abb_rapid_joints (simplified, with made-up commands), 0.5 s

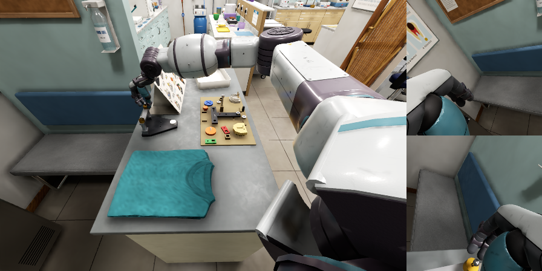R joints 114 56 -101 89 72 -48 32, 849 -345 118, 0 -2 -100, 99 17 -1, 33, tips 22 31 153, 33 84 155, 9 85 155. L joints 106 39 -45 106 61 -111 49, 721 175 467, 1 0 -100, -100 0 -1, 119, tips 22 14 152, 30 -130 154, 6 -130 154. Torso joints 484. Base. Head -47 45. Camera 169 -59 570, 48 -51 -71, -73 -68 0
T_ROB_R: MoveAbsJ [114.1,56.1,-100.8,89.3,71.6,-48.2,31.9], v10, fine, tool0;
T_ROB_R: g_MoveTo 33.4;
T_ROB_R: Set_thumb [21.6,30.8,153.0];
T_ROB_R: Set_index [33.3,84.3,154.9];
T_ROB_R: Set_middle [8.7,85.0,154.9];
T_ROB_L: MoveAbsJ [106.5,38.5,-44.9,105.9,60.8,-110.6,48.6], v10, fine, tool0;
T_ROB_L: g_MoveTo 119.0;
T_ROB_L: Set_thumb [21.5,13.6,151.9];
T_ROB_L: Set_index [29.9,-129.6,153.6];
T_ROB_L: Set_middle [5.8,-130.1,154.5];
Set_torso [484.4];
Set_base [0.0,0.0,0.0];
Set_head [-46.8,45.5];

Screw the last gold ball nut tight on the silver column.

T_ROB_R: MoveAbsJ [109.0,54.6,-93.3,77.6,105.7,-49.7,-27.5], v100, fine, tool0;
T_ROB_R: g_MoveTo 33.7;
T_ROB_R: Set_thumb [21.8,30.9,153.0];
T_ROB_R: Set_index [33.3,84.7,154.9];
T_ROB_R: Set_middle [8.7,85.6,154.9];
T_ROB_L: MoveAbsJ [106.5,38.5,-44.9,105.9,60.8,-110.7,48.6], v10, fine, tool0;
Set_base [-0.1,0.0,0.0];
